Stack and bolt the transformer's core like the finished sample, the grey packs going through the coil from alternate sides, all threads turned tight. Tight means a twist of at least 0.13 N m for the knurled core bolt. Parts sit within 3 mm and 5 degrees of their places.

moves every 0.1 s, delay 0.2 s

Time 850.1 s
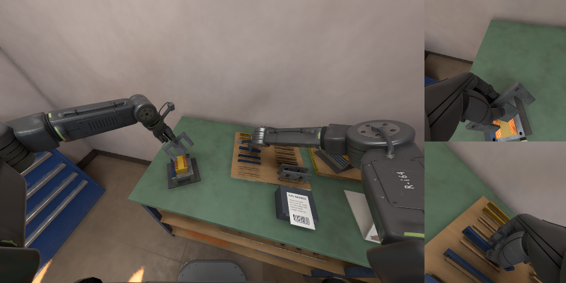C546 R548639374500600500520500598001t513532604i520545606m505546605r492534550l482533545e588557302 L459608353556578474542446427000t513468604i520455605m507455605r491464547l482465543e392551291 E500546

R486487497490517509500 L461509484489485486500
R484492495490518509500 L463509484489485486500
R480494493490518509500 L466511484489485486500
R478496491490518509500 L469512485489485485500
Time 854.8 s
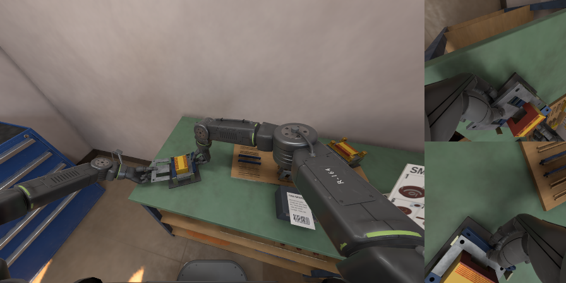C546 R478636350431570482569571511001t512532604i520545606m504546604r492535547l482535543e550567311 L435638339598496519497400492000t513468604i521455605m506455605r491464547l482465543e378576266 E500546

R497500497500499500500 L505499501
R496499497500498500500 L505499500500499500500
R496499498500497500500 L506499499500498500500
R495499498500497500500 L506500499500497500500
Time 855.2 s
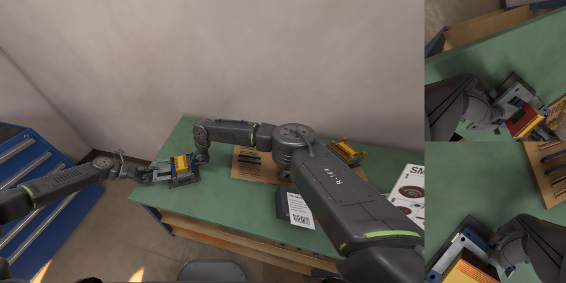C546 R476636350431570482569571511001t512532604i520545606m504546604r492535547l482535543e549567311 L437638340598496519497400492000t513468604i521455605m506455605r491464547l482465543e379576266 E500546

R496500498500496500500 L507500499500497500500e501507497
R496500498500496500500 L507500499500497500500e500505495
R496501498501495500500 L507500498500497500500
R496500499 L507499498500496500500
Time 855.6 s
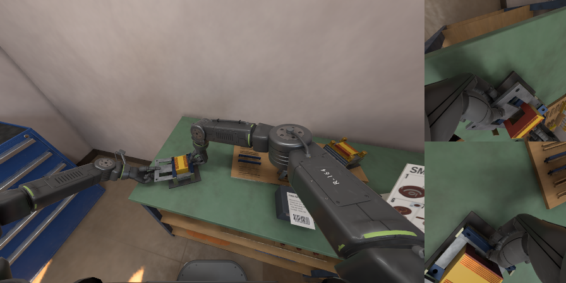C546 R474636349431570480569571514001t512532604i520545606m504546604r492535547l482535543e547568311 L438639341597496522497400493000t513468604i521455605m506455605r491464547l482465543e379577266 E500546

L506499498501496500500
R500499499 L507499498
L507500499500498500500
L508500500
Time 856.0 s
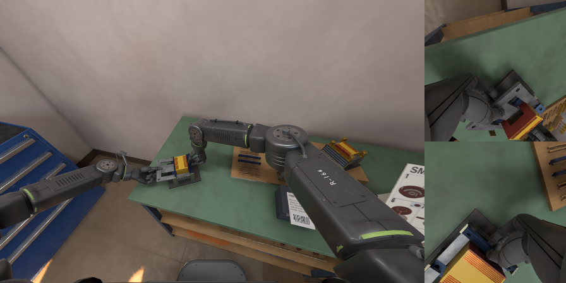C546 R473637349433570477568571517001t512532604i520545606m504546604r492535547l482535543e545568310 L440639340596496526498400492000t513468604i521455605m506455605r491464547l482465543e378577264 E500546

L508500501
L508499501
L508499501
L508499500
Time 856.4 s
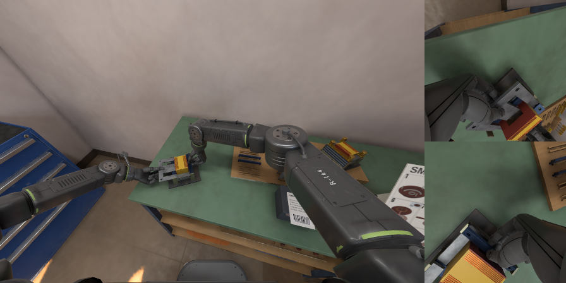C546 R473637349433570477568571517001t512532604i520545606m504546604r492535547l482535543e544568310 L442639341596496528498400492000t513468604i521454605m506455605r491464547l482465543e379578265 E500546

L508499501
Rt502512496i498491496m500493497r499501500l500501500 L508499501
L508499501
L507499501t502483493i497509497
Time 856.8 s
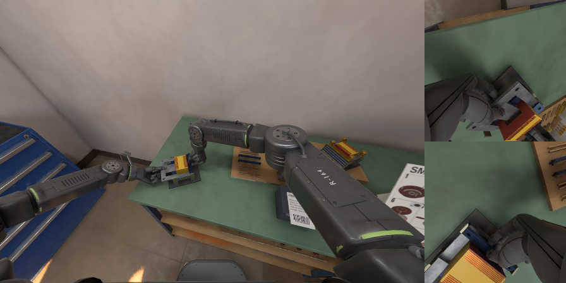C546 R473637349433570477568571517001t512532604i520545606m504546604r492535547l482535543e545568310 L445639341596496528498400493000t513468604i521454605m506455605r491464547l482465543e379578266 E500546

L507499501
L506499500
hold
hold
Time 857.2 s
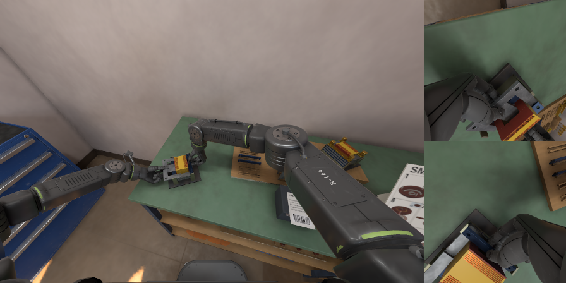C546 R473637349433570477568571517001t512532604i519545605m505546604r491536547l482536543e544568310 L447639342596496528498400493001t514468604i521454606m506455605r491464547l482465543e380579267 E500546

L501499499
hold
hold
Rt501507498i499496499m500497499 L501499499500500502500t501491497i499505498m499504498
R502497499t500499500i500499500m500499500 L501498499498500505500t499500500i500501500m500501500
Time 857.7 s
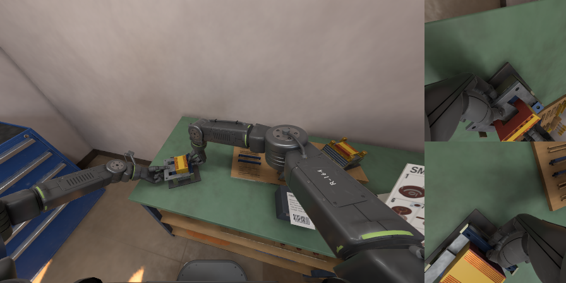C546 R473637349433570477568571517001t512532604i519545605m505546604r491536547l482536543e544568310 L448640342596496528498400493000t514468604i520454606m506455605r491464547l482465543e380579267 E500546

R502496499i500501500m500501500 L501498499496500508500t500501500i500499500m500499500
R503495499t500498500i500501499m500501499 L501497499495500509500t500502500i500499500m500498500
R503496499t500497500i500502499m500502499 L501497499495500510500i499498499m500498499
R504496499500500501500t500497500i500502500m500503500 L501497499495500510500t500503500i499498500m500498500
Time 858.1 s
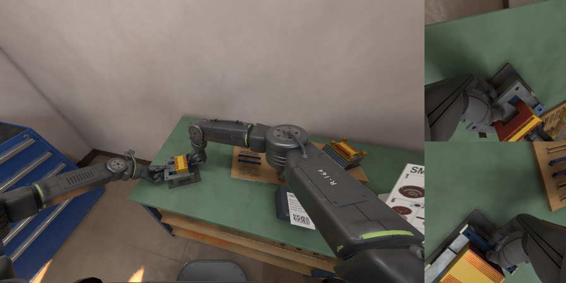C546 R473636349433570477568571517003t511531604i519547606m505547605r491536547l482536543e545568310 L448640342596502528503400495004t514469605i521452606m506453605r491464547l482465543e380577268 E500546

R504497499500500502500t500496500i500503500m500504500 L501497499495500510500t500504500i500495499m500495500r500501503l500500502
R505498500500500503500t500498500m500502500 L501497499495500510500t499503500i500495499l500501503
R505500500500501504500 L502498499495500511500i500497499m499497500r500501506l501502505
R506500500501501505500 L501498499495500511500i499500500r500501504e504487513
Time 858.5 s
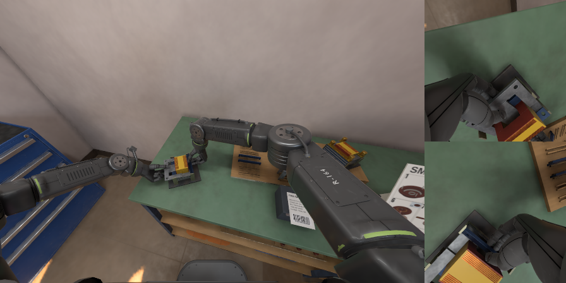C546 R474635350432569477567572517010t511527604i519550605m505551604r491536547l482536543e546567311 L448639342595515527515401501011t513472604i520449606m506449605r491465548l481465544e380573271 E500546

R506501499501501505500 L500498499495500509500m499500500r500500503l500500502
R506501499501501506500 L497498498497500506500r500500502l500500501
R506501499500501507500 L495498498l500500501
R505501500498501509500t501500500i500502500m500501500r500500503l500500502 L494499497499500502500
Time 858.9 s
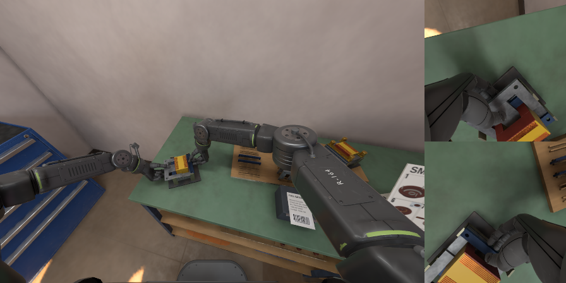C546 R475636350428566478564575517011t511527604i519551605m505551604r491536547l482536543e550568310 L447639342593527526526404507014t513473604i520447605m505447605r491466553l482467548e380569274 E500546

R505502500497500510500t501499500m500501501r500498505l501498504 L494499497r500500501l501500501
R505502500497500511500r500499503l501498505 L494499497
R506502500497500511500m501501501r500499504l500499503 L494499497
R505501500497500511500r500498503 L494499497
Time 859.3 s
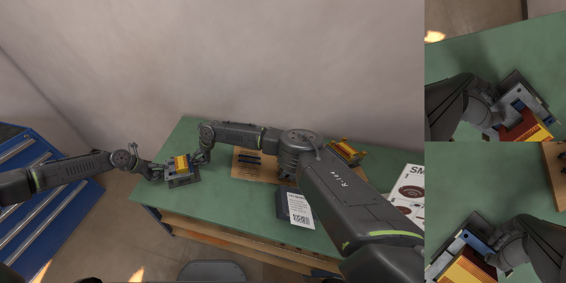C546 R476636350422559478557581515012t512527604i519552605m505552605r491536550l482535545e554571310 L445639342592529526528404508014t513473604i519447605m505447605r491466554l482467549e380568273 E500546

R504501500498500509500r500499503l500500501 L494499497
Rl500500501 L494499497
Rr500500501 L494499497
Rl500500501 L495497497
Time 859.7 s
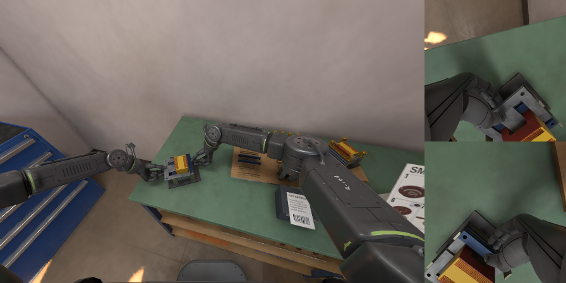C546 R477636351415548476546588512014t512526604i519553605m506552605r491533554l482534548e558575309 L443639341592529526528404508014t513473604i519447605m505447605r491466555l482467550e379567272 E500546

L496495497
L498493498
L499493499
L500492499
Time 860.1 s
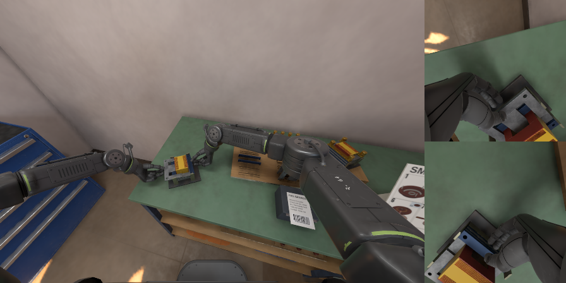C546 R477637351415547476545588512014t512526604i519553605m506552605r491533555l481534549e559576308 L441639340592529526528404508014t513473604i519447605m505447605r491466555l482467550e378567271 E500546

L502494499
L504495500
L506498500
L508498501
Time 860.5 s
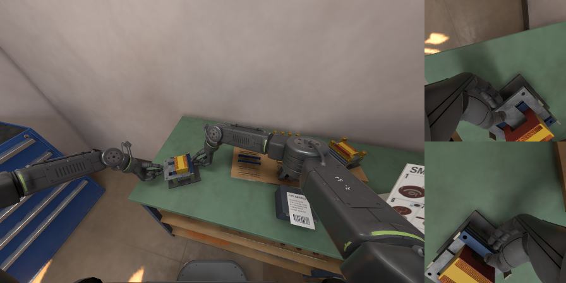C546 R477637351415547476545588512014t512526604i519553605m506552605r491533555l481534549e559576308 L440637340592529526528404508014t513473604i519447605m505447605r491466555l482467550e378566270 E500546

L508499501
L508499501
L508499501m500501500
L508499501
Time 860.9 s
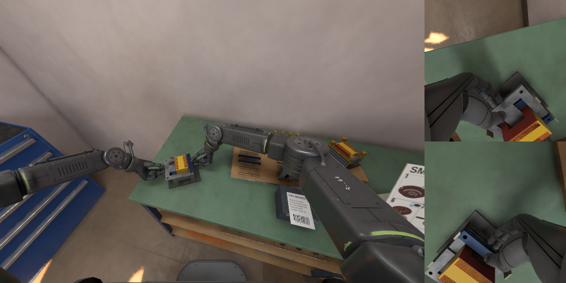C546 R477636351415547476545588512014t512526604i519553605m506552605r491533555l481534549e559576308 L442636341592529526528404508014t513473604i519447605m505447605r491466555l482467550e378566271 E500546

L508499501
L508499501m501501500
R501499498 L508499501
R499499498e497497501 L508499501
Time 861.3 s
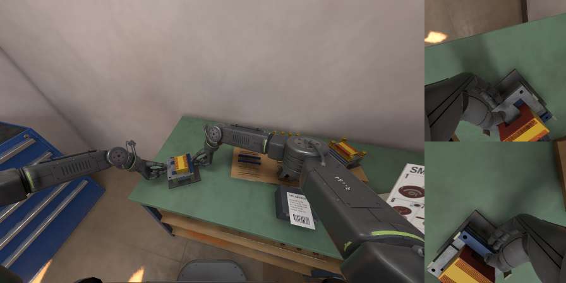C546 R477636351415547476545588512014t512526604i519553605m506552605r491533555l481534549e559576308 L445636342592529526528404508013t513473604i519447605m505447605r491466555l482467550e379566272 E500546

R497499497 L508499500
R495499497 L507499500
R495499497 L506499500m499500500
L505499500
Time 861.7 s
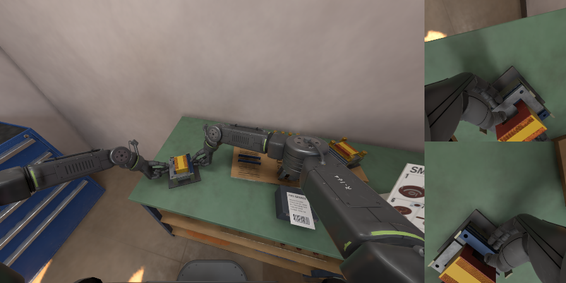C546 R477636350415547476545588512014t512526604i519553605m506552605r491533555l481534549e559575309 L447636342592529526528404508013t513473604i519447605m506448605r491466555l482467550e380567273 E500546

R498499498 L505499500
R499499498 Lm500499500
R499499498 L504499500
hold
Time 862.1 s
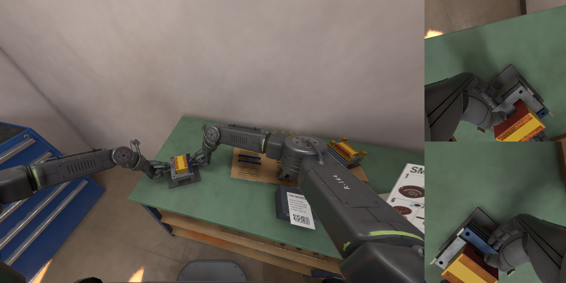C546 R475636350415547476545588512014t512526604i519553605m506552606r491533555l481534549e558575309 L448636342592529526528404508013t513473604i519447605m505448605r491466555l482467550e380567274 E500546

hold
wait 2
R502500499 L499499498
R504500500 L497499498
R505500500 L495499497
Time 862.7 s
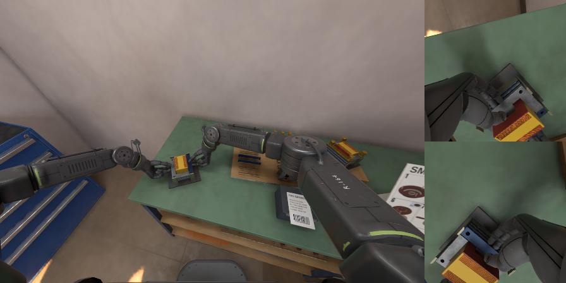C546 R475636350415547476545588512014t512526604i519553605m506553606r491533555l481534549e557575309 L449636343592529526528404508013t513473604i519447605m505447605r491466555l482467550e380567275 E500546

R506499500 L495499497
R506499500 L495499497
R506499500
R504499500
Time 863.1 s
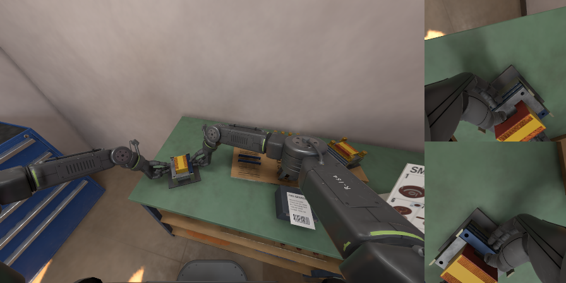C546 R476636350415547476545588512014t512526604i519553605m506553606r491533555l481534549e558575309 L447636342592529526528404508014t513473604i519447605m505447605r491466555l482467550e380567274 E500546

L503499500
R500499499 L505499500
R498499498 L506499500
R496499497 L505499500
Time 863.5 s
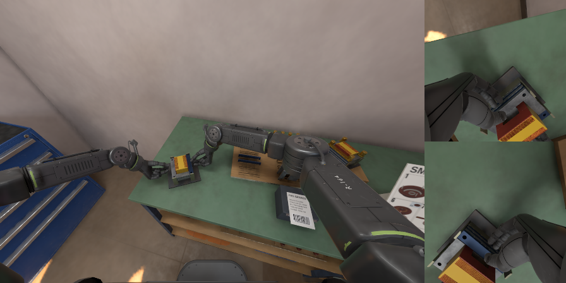C546 R477636350415547476545588512014t512526604i519553605m506553606r491533555l481534549e559575309 L447636342592529526528404508014t513473604i519447605m505447605r491466555l482467550e380567273 E500546

R496499497 L505499500
R496499497 L504499500
L504500500
R498500498 L504500500
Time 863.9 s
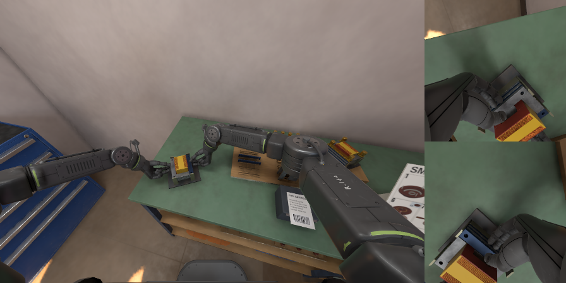C546 R476636350415547476545588512014t512526604i519553605m506553606r491533555l481534549e558575309 L448636342592529526528404508014t513473604i519447605m505447605r491466555l482467550e380567274 E500546

hold
L503499499
hold
hold
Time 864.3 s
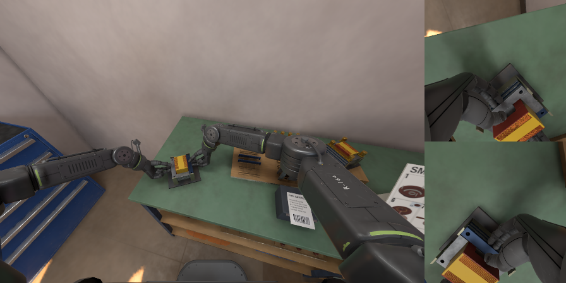C546 R475636350415547476545588512014t512526604i519553605m506553605r491533555l481534549e557575309 L449636343592529526528404508014t513473604i519447605m505447605r491466555l482467550e381567275 E500546

Lm500501500
hold
Rm499500500
R504498499 L498498498
R510496501 L491496496
R518490503501501498500 L483490494500500502500e493490491
R524482505502501495500 L476480492499501505500
R529474506504499491500m501500500 L478471493499503510500
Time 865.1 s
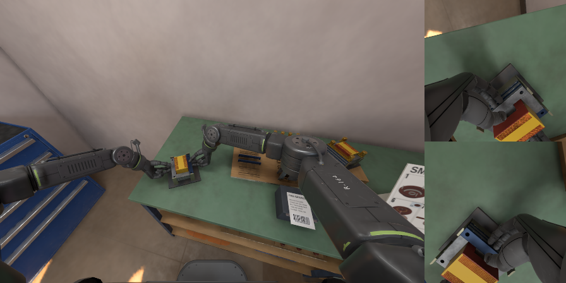C546 R475636350415547476545588512014t512526604i519553605m505553605r491533555l481534549e558575309 L449636342592529526528404508013t513473604i519447605m505448605r491466555l482467550e380567274 E500546

R531468507506497488500 L486465495500505514500
R532469507508492487500 L500467500502509516500
R533476507510488488500e512473502 L513474506506513516500
R534484506511484490500 L524482511508517514500
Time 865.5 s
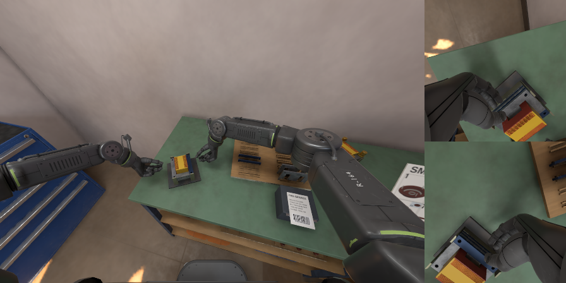C546 R483631352418553478551585515014t512526604i519553605m505553605r491533555l481534549e564568309 L441630340590536524535407508013t513473604i519447605m505448605r491466555l482467550e377561270 E500546

R536487506511483491500 L530488512509518513500
R538487504511482492500 L532490512509519513500
R540485503511482492500 L532492511509518513500
R541484501512482492500 L531493511509518513500
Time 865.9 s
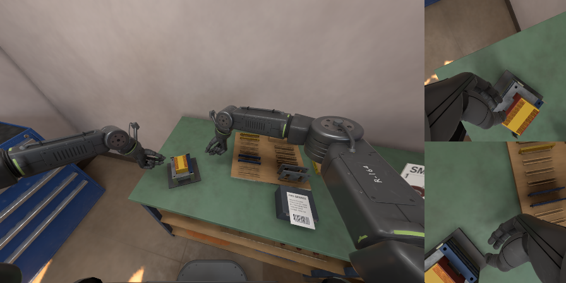C546 R496623355431567473558573534014t512526604i519553605m506553605r491533555l481534549e570560309 L446622343585552512553415493013t513473604i519447605m505448605r491466555l482467550e380558276 E500546

R543483500512482492500e528483491 L532494511509518512500
R543483499512481492500e528482489 L532496512509518512500
R544483499511481492500 L532497512509518512500e528492530
R544483499511482492500 L531498511509518513500
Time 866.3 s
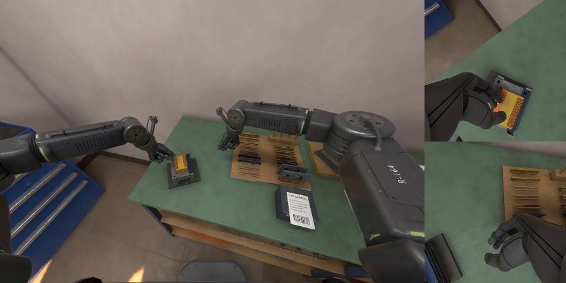C546 R510618356444577470555562556014t512526604i519553605m506553605r491533555l481534549e579555306 L456620347577563500561426472013t513473604i519447605m505448605r491466555l482467550e387556285 E500546

R544484499511482492500 L532499511509519513500
R543486498512482492500 L532500511509519513500
R541488499512482492500 L532501511509518512500
R539490499512482492500 L532502511510518512500
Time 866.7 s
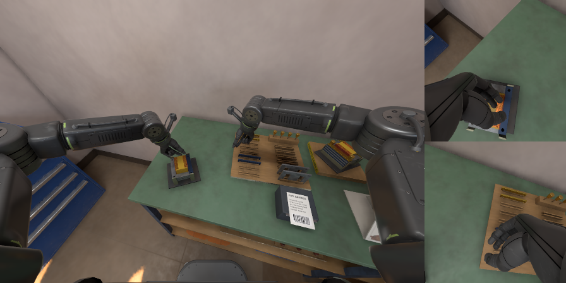C546 R525613356458586470546548574014t512526604i519553605m506553605r491533555l481534549e589549301 L466620350566574491563439452013t513473604i519447605m505448605r491466555l482467550e396553295 E500546

R537492499512482492500 L531503510510518512500
R535495500512482491500 L531503510509518513500
R533499501512483491500 L531503510509518513500e537497518
R529502502512483491500 L531504510509518512500e537496516
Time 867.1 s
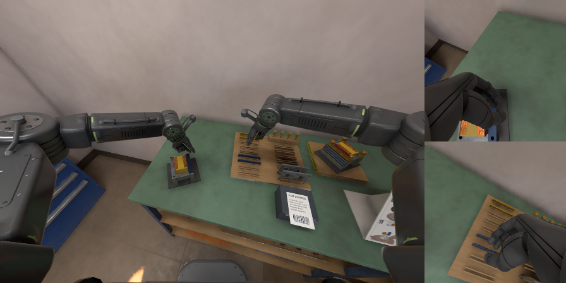C546 R539610356472593476532533589014t512526604i519553605m506553605r491533555l481534549e599548294 L477621354552584487558454433013t513473604i519447605m505448605r491466555l482467550e407552302 E500546

R525506502511484492500 L531504510509519512500
R519508503510485493500e510503490 L530504510509519512500
R514509503509488494500e507502493 L530503510509518512500
R509508503507490495500 L529504509510518512500
